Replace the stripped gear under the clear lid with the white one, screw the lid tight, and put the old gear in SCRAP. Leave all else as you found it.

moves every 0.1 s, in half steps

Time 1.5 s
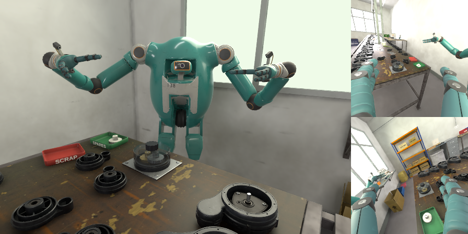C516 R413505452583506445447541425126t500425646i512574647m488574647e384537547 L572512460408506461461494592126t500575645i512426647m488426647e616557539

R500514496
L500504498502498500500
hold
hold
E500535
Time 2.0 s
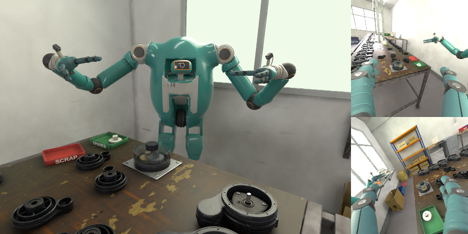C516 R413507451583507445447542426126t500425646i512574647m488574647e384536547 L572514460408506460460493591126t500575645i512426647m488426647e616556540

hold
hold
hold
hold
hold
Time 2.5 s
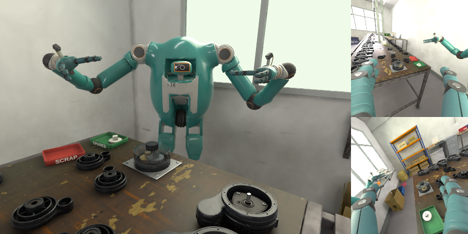C516 R413507451583507445447542426126t500425646i512574647m488574647e384536547 L572514460408506460460493591126t500575645i512426647m488426647e616556540

E495506
E476527
E446558
E417589
E400608
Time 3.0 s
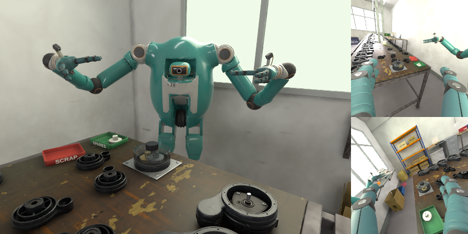C516 R413507451583507445447542426126t500425646i512574647m488574647e384536547 L572514460408506460460493591126t500575645i512426647m488426647e616556540

E400608
E419588
E449555
hold
hold
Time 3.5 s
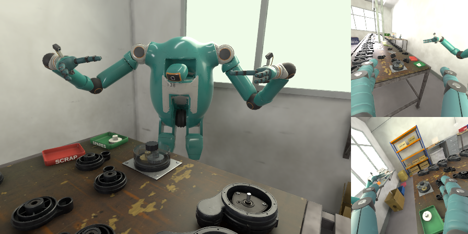C516 R413507451583507445447542426126t500425646i512574647m488574647e384536547 L572513460408506460460493591126t500575645i512426647m488426647e616556540

hold
hold
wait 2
B501499500
B509495497
B521488492
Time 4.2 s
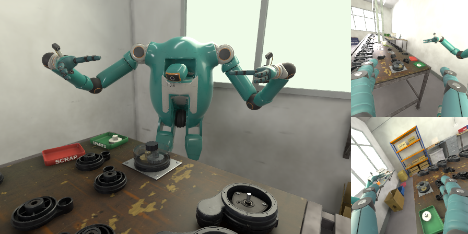C516 R412506451583507444447541426126t500425646i512574647m488574647e383536546 L571513458408506461461494592126t500575645i512426647m488426647e615556539

B534480488
B544474485
B548471484
B546472484
B539477486
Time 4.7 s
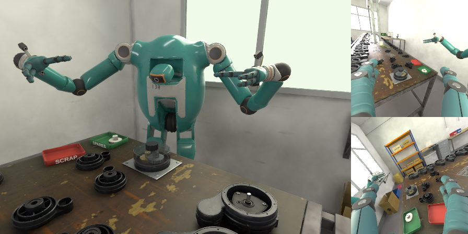C516 R388507433579507440443542430126t500425646i512574647m488574647e367536532 L547514431406507466466493594126t500575645i512426647m488426647e598556512

B529483490
B515491495
hold
hold
hold
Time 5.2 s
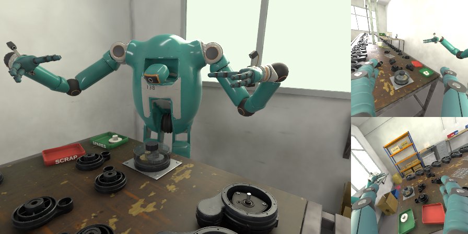C516 R384506430579507439442542430126t500425646i512574647m488574647e361536527 L543513427406506468467493594126t500575645i512426647m488426647e592556503

hold
hold
hold
hold
hold
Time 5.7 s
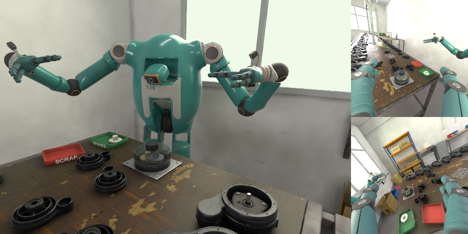C516 R384506430579507439442542430126t500425646i512574647m488574647e362536528 L542513426406506468467493594126t500575645i512426647m488426647e592556503

hold
Rt500501500i500499500m500499500 L497500499t500499500i500501500m500501500
R506504498502500503500t500509500i500491500m500491500 L491502497500500496500t500491500i500509500m500509500
R512510497504500509500t500512500i500488500m500488500 L479506490499500491500t500488500i500512500m500512500
R523520495509502518500t500511500i500489500m500489500 L461512480496502483500t500489500i500511500m500511500
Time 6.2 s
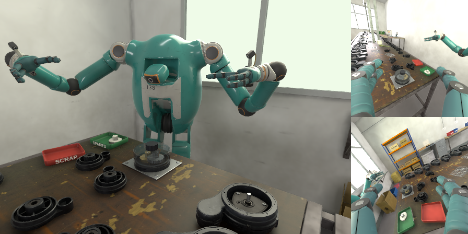C516 R385508429578510439441541431115t500433646i512565647m488565647e361536528 L540514425406509468467495594115t500567646i512434647m488434647e592556502

R533530493515502526500t500508499i500490499m500490499 L444518472495502474500t500492500i500511500m500511500
R544536491517502534500t500506500i500489500m500489500 L427524464496502467500t500494500i500511500m500511500
R549542487520502539500t500506500i500489500m500489500 L416528459494504461500t500494500i500511500m500511500
R553544487522502541500t500506500i500488500m500488500 L412532457493506457500t500494500i500511500m500511500
R553544487522502541500t500507500i500489500m500489500 L412534457492508455500t500493500i500511500m500511500
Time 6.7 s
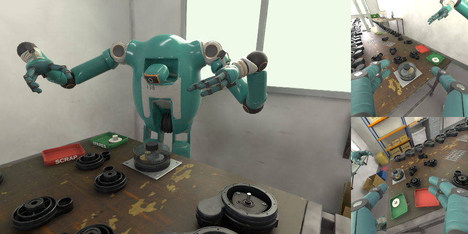C516 R398520426567548443427529439084t500445646i512547647m488547647e356526528 L518523414413540471473511596085t500555646i512453647m488453647e593548485

R553546487523500540500t500508500i500489500m500489500 L412536457492510451500t500492500i500511500m500511500e469450401
R553546487523500540500t500509500i500488500m500488500 L415538457494512447500t500492500i500511500m500511500
R553546487523500540500t500509500i500488500m500488500 L418538458497514447500t500491500i500505500m500505500
R552546488523498540500t500509500i500488500m500488500 L426538462497516447500t500491500i500504500m500504500
R553546487525498539500t500509500i500495500m500495500 L432540468498518449500t500491500
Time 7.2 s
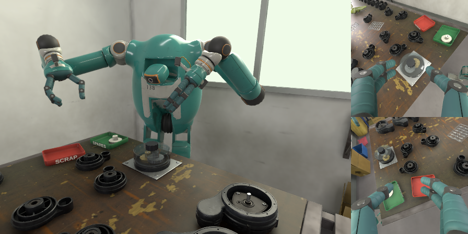C516 R412533423543580457419513443054t500458646i512530647m488530647e354514513 L496534403438576479495523597061t500542646i512463647m488463647e581532459

R553544487525498539500t500511500i500496500m500496500e535488406 L440540470499520451500t500501500
R547540489522498534500t500512500 L448542474501522450500t500494499i500508499m500508499
R540534488518498529500t500503499i500495499m500495499 L454540477502522448500t500496500i500501500m500501500e409446447
R529524493513498520500t500511497i500489497m500489497 L462540482505524449500t500492499i500505499m500505499e406450458
R517514496509500513500t500504499i500497499m500497499 L470540486509524451500t500499500i500497500m500497500e410450468
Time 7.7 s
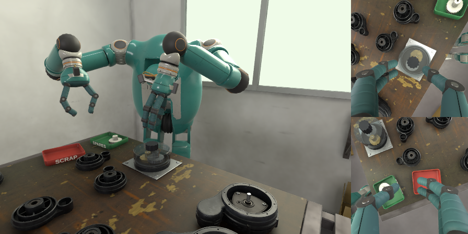C516 R422542421520594472418501443032t500472644i512522645m488522645e364512493 L484546397476597492526514595049t500535645i512468646m488468646e558517443

R507508500t500511498i500495499m500495499 L480536491509522459500e427446476
Rt500498501i500506501m500506501 L490530495507518467500e446446483
L496520498506512477500e462458489
Ri500505501m500505501 L499514498505508485500e477474494
Rt500498501
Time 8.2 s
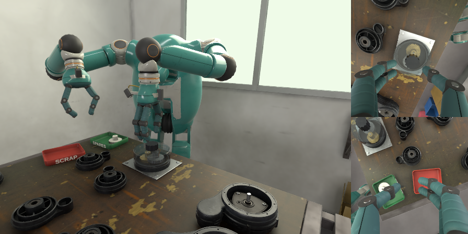C516 R422543421519595473418500443037t500472645i512526646m488526646e365512491 L483553397500600500540500591053t500536646i512465646m488465646e544505438

L499502498
L500500500500500500500
hold
L498500501
hold
hold
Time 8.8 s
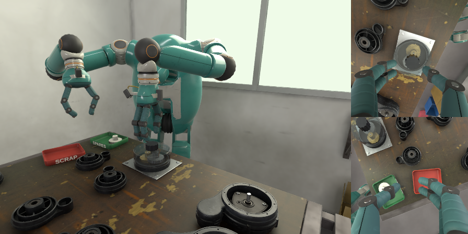C516 R422543421519594473418500443037t500472646i512527646m488527646e365512491 L482553397500600500541500591053t500536646i512465646m488465646e543505438

hold
L501502502500504500500t500497500i500502500m500502500
L502508503500508500500t500488498i500509499m500509499
L503514505500516500500t500497500i500502500m500502500
L503520508500524500500t500488497i500510498m500510498
L503526508501530502500t500504501i500499501m500499501
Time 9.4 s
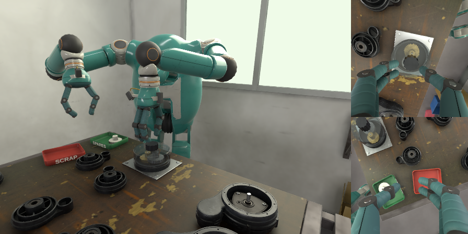C516 R422543421519594473418500443037t500472646i512527646m488527646e365512491 L483555397500600500548500587042t500529645i512470646m488470646e545506439

L502528506501530502500t500504501i500498501m500498501
L501526502501526502500
L500522500500520500500
L500516500502514499500
L500510500500508500500
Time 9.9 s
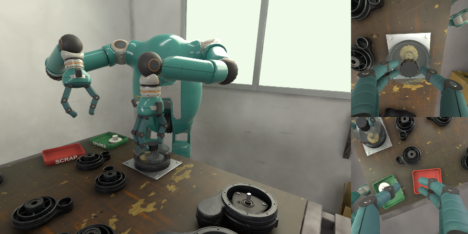C516 R422543421519594473418500443037t500472646i512527646m488527646e365512491 L483561398499600501567500574045t500532646i512469647m488469647e546509439

L500504500500504500500
hold
hold
Lt500496500i500505500m500505500
L500500500500498500500t500495500
Lt500495500i500506500m500506500
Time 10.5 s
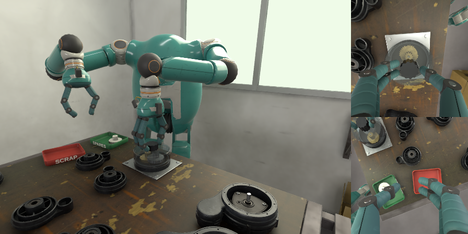C516 R422543421519594473418500443037t500472646i512527646m488527646e365512491 L483562398499600501569500572039t500529646i512472647m488472647e546509439

L500500500500498500500t500495500i500506500m500506500
Lt500495500i500506500m500506500
L500500500500498500500t500499500i500502500m500506500
L500500500500496500500t500490497i500508498m500508498
L500500500500496500500t500479492i500515494m500515494
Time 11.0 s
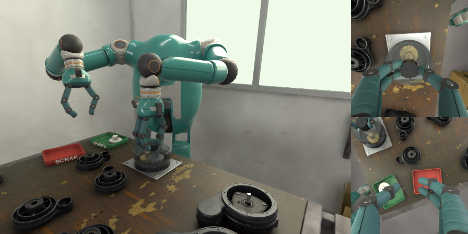C516 R422543421519594473418500443037t500472646i512527646m488527646e365512491 L483562398499600501568500574032t500526646i512477647m488477647e546509439

L500500500500492500500t500471487i500522491m500521491
L500500500500486500500
L500498500500476500500t500472488m500522492
L500498500500462500500i500521493
L500498500500432500500e496512505
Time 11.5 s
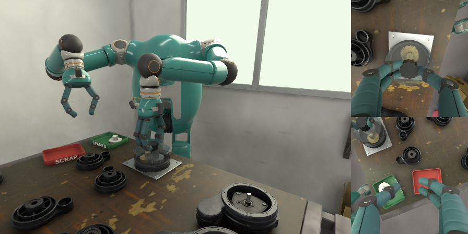C516 R422543421519594473418500443037t500472646i512527646m488527646e365512491 L483562399499600501554500584029t500524645i512478646m488478646e545509439

L500496500500404500500
L500496500500390500500
L500496500498388501500
L500496500498390501500e494518506
L500496500500390500500
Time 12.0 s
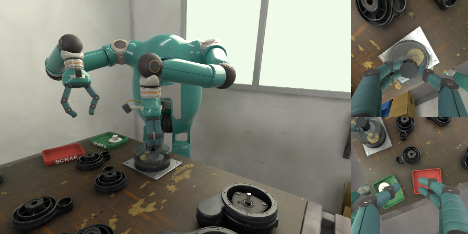C516 R422543421519594473418500443037t500472646i512527646m488527646e365512491 L483562398499600500463499593029t500524645i512478647m488478647e544514441

L500496500501390502500
L500496500501390502500
L500496500500390500500e497502499
L500496500500390500500
L501496502500390500500e502494496
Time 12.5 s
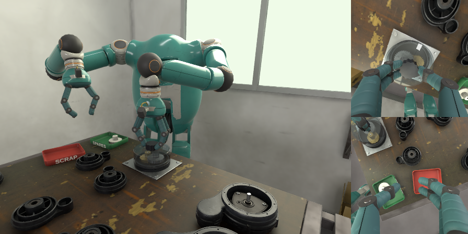C516 R422543421519595473418500443037t500472646i512527646m488527646e365512491 L483562398499600501401499517029t500524645i512478647m488478647e543516442

R500498500 L501496502500390500500
L499496503501390502500e500496500
L499496503501390502500
L499496503500390500500
L499496503500392500500e501496497
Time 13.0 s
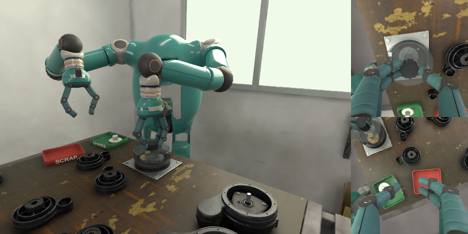C516 R422543421519594473418500443037t500472646i512527646m488527646e365512491 L483562398499600501434500425029t500524645i512478647m488478646e542516442

L499496503501390502500
L499496503501390502500e503496498
L499496503500392500500
L498496501500392500500
L497496502500390500500e503496498
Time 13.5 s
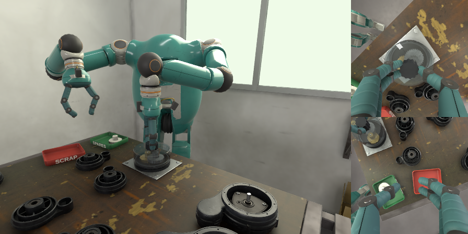C516 R422543421519594473418500443037t500472646i512527646m488527646e365512491 L483562398499600501529502404029t500524645i512478647m488478647e542517442

L497496502498390501500
L498496501498392501500e503494498
L498496501500390500500
L498496501500390500500
L498496501500394500500
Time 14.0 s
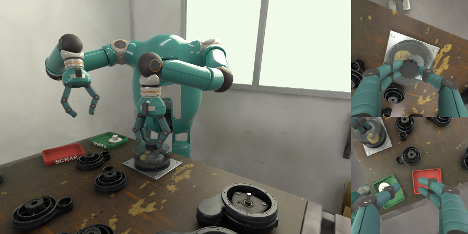C516 R422543421519594473418500443037t500472646i512527646m488527646e365512491 L484562398499600501596501474029t500524645i512478647m488478647e543517442

L498496501500416500500
L498496501500442500500
L497496499498470501500
hold
hold
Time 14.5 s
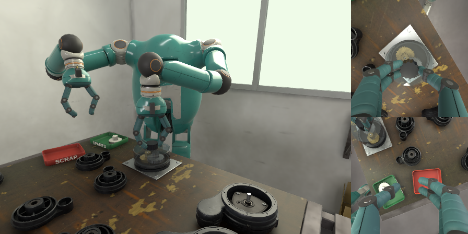C516 R422543421519594473418500443037t500472646i512527646m488527646e365512491 L484562398499600501598501520029t500524645i512478647m488478647e542519443

hold
L497496499500502500500t500485495i500511496m500511496
L497498499500508500500t500499500i500501500m500500501
L498498501500524500500t500501500i500499500m500499500
L498498501500542500500t500502500i500497500m500497500
L500500500500570500500t500502500i500496500m500496500
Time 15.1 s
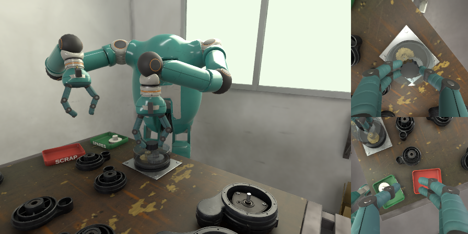C516 R422543421519594473418500443037t500472646i512527646m488527646e365512491 L483561399499600501600501509033t500527646i512477647m488477647e542518442

L500502500500592500500t500506500i500492500m500492500
L502502499500604500500t500506500
L502500499499604498500
L500498500499604498500t500500499
L500500500500604500500t500499500
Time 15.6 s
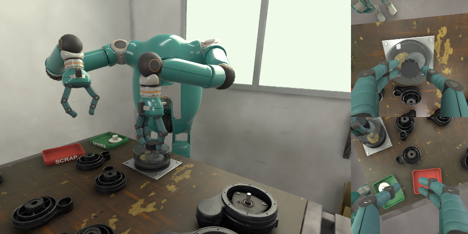C516 R422543421519595473418500443037t500472646i512527646m488527646e365512491 L483562398499600501571501429047t500534646i512469647m488469647e544513440

L500500500500604500500
L502500499500604500500
L502498499500606500500
L500498500500604500500
L500500500500604500500e501494497
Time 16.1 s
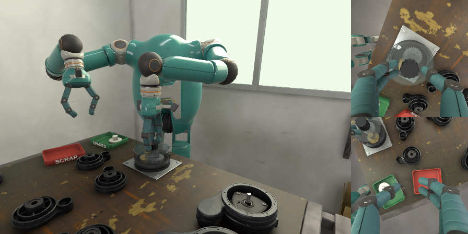C516 R422543421519594473418500443037t500472646i512527646m488527646e365512491 L483561398499600501472501404047t500533646i512469647m488469647e546509439

L500500500500604500500
L500500500500604500500
L500498500500604500500
L500500500500604500500
L500500500500604500500
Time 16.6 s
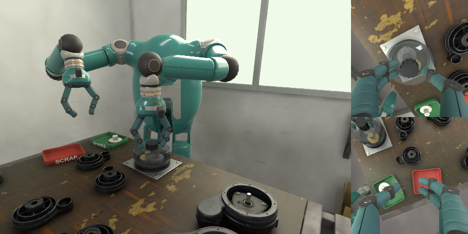C516 R422543421519594473418500443037t500472646i512527646m488527646e365512491 L483562398499600501405499468047t500533646i512469647m488469647e546506438

L500500500500606500500
L500500500500604500500
L500500500500604500500
L502498499498600501500
L502500499500580500500e503500501
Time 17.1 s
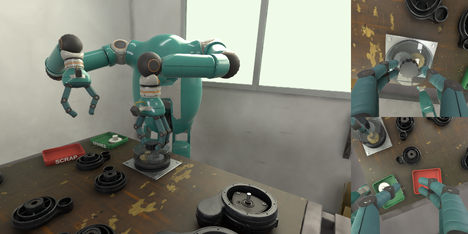C516 R422543421519594473418500443037t500472646i512527646m488527646e365512491 L483561398499600501419499559047t500533646i512469647m488469647e547503438

L500500500500556500500
L498500501500530500500
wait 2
L500500500500500500500
hold
Lt500495500i500505500m500505500
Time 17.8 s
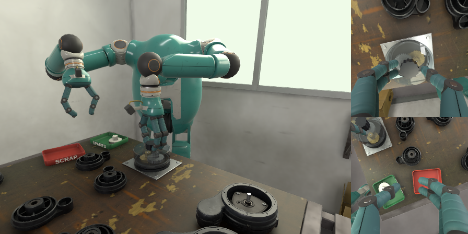C516 R422543421519594473418500443037t500472646i512527646m488527646e365512491 L483561398499600501438499578047t500533646i512469647m488469647e547503438

L500500500500498500500m500506500
Lt500495500i500505500m500506500
L500500500500496500500t500494500i500505500m500506500
Lt500494500i500505500m500506500
L500500500500496500500t500499500i500505500m500506500
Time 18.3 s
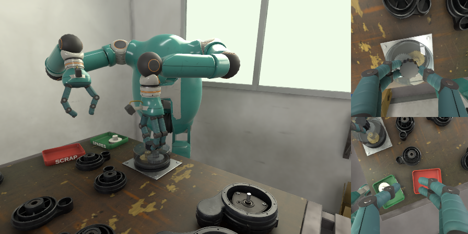C516 R422543421519594473418500443037t500472646i512527646m488527646e365512491 L483561398499600501436499577032t500526646i512476647m488477647e547503438

Lt500494498i500504499m500504499
L500500500500496500500t500483494i500512496m500512496
L500500500500492500500t500473489i500519493m500519492
L500500500500478500500t500471487i500521492m500521491
L500498500500460500500i500521492m500522491
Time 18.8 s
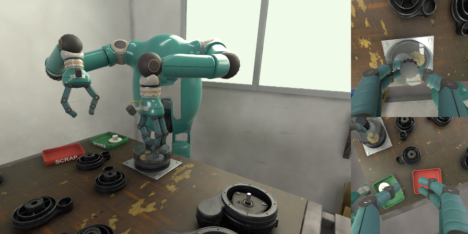C516 R422543421519594473418500443037t500472646i512527646m488527646e365512491 L483562398499600501427499568029t500524645i512477646m488478646e547503438

L500498500500432500500m500521492
L500496500500410500500
L500496500500398500500
L500496500500396500500
L500496500500396500500
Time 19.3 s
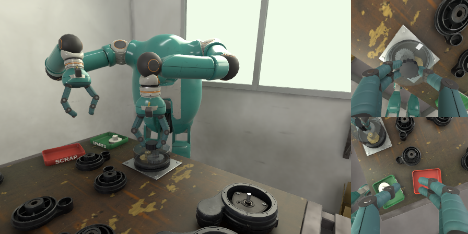C516 R422543421519594473418500443037t500472646i512527646m488527646e365512491 L483562398499600501401499489029t500524645i512477646m488478646e546505438

L501496502500398500500
L501494502500398500500e500514504
L501494502500398500500
L501494502500398500500
L501494502500398500500
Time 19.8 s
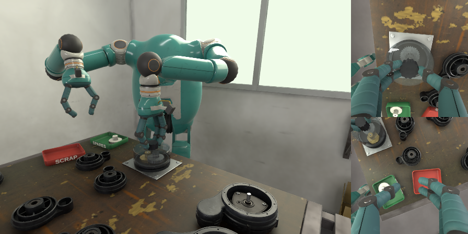C516 R422543421519594473418500443037t500472646i512527646m488527646e365512491 L483561398499600501450501413029t500524645i512478646m488478646e546508439

L501494502500396500500
L501494502500396500500
L499494503500396500500
L499494503500396500500
L499494503498398501500e494518506
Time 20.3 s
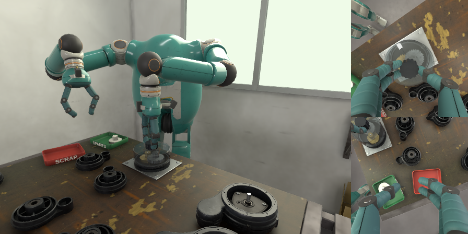C516 R422543421519594473418500443037t500472646i512527646m488527646e365512491 L483561398499600501543502410029t500524645i512478646m488478646e545510440

L499494503498398501500
L499494503500398500500
L499494503500398500500
L499494503500398500500
L497494502500402500500
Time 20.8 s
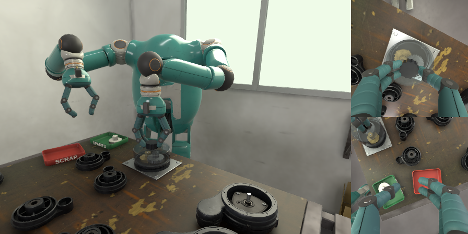C516 R422543421519595473418500443037t500472646i512527646m488527646e365512491 L483561398499600501596501473029t500524645i512478646m488478646e543515441

L497492502500420500500
L497494502498444501500
L498494501498470501500
hold
hold
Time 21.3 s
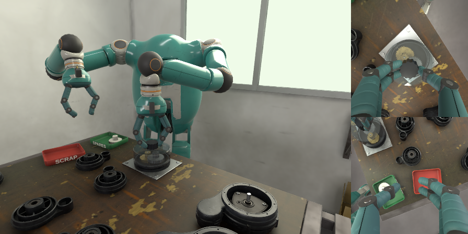C516 R422543421519594473418500443037t500472646i512527646m488527646e365512491 L484561398499600501598501517029t500524645i512478646m488478646e543517442

L497496502500502500500t500478492i500516495m500516495
L497496502500508500500t500492498i500506499m500506499
L498498501500524500500t500501500i500499500m500499500
L498498501500542500500t500502500i500498500m500498500
L498498501500570500500t500502500i500497500m500497500
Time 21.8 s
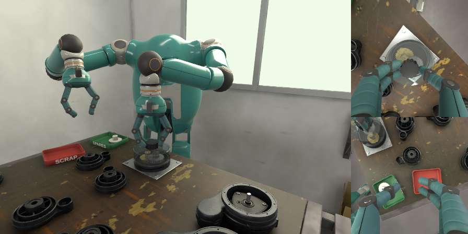C516 R422543421519594473418500443037t500472646i512527646m488527646e365512491 L483561398499600501600501494034t500528646i512476647m488476647e543516442

L500500500500592500500t500503500i500496500m500496500
L500502500500602500500t500506500i500494500m500493500e504490495
L500502500500604500500t500506500i500495500
L500500500500604500500t500503500
L502498499499604498500t500500499i500498500
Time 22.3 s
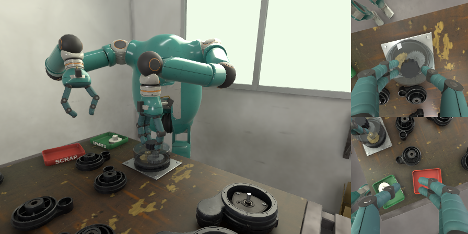C516 R422543421519595473418500443037t500472646i512527646m488527646e365512491 L483561398498600501553502415046t500534646i512470647m488470647e545512440

L500500500499604498500t500499500
L501500502500604500500t500499500
L502498499500604500500
L502498499500604500500e502492499
L500500500500604500500
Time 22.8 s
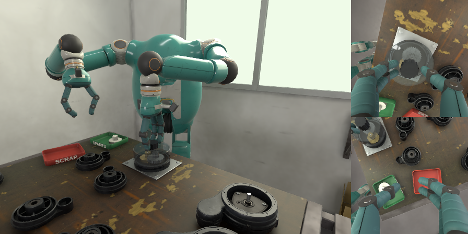C516 R422543421519594473418500443037t500472646i512527646m488527646e365512491 L483561398499600501470500405046t500532646i512469647m488469647e546508439

L498500501500604500500
L500500500500604500500
L502498499500604500500
L502500499500604500500
L500500500500604500500
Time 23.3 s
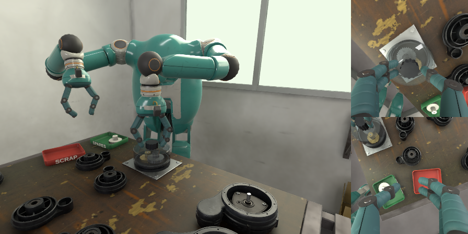C516 R422543421519594473418500443037t500472646i512527646m488527646e365512491 L483561398499600501404499471046t500532646i512469647m488469647e546505438

L500500500500604500500
L500498500500604500500
L500500500500604500500e503498498
L500500500498600501500
L500500500500580500500
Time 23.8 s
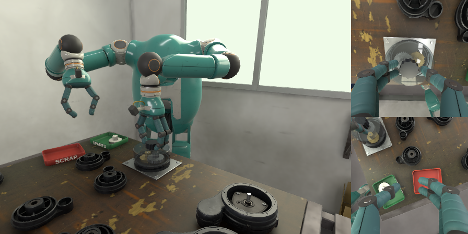C516 R422543421519595473418500443037t500472646i512527646m488527646e365512491 L483561398499600501426498567046t500532646i512469647m488469647e547503438

L500496500500556500500m500499500
L500500500500530500500
hold
L500500500
hold
Lt500496500i500504500m500505500
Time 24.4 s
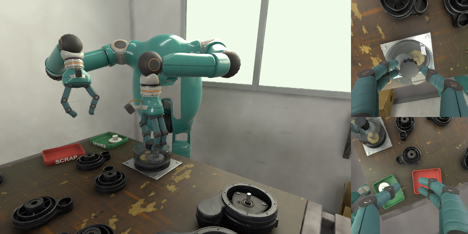C516 R422543421519594473418500443037t500472646i512527646m488527646e365512491 L483561398499600501440499580046t500532646i512469647m488469647e547502438

Lt500495500i500505500
L500500500500498500500t500495500i500505500m500506500
L500500500500496500500t500495500i500505500m500506500
L500500500500496500500t500495500i500505500m500505500
L500500500500496500500t500499500i500505500m500506500
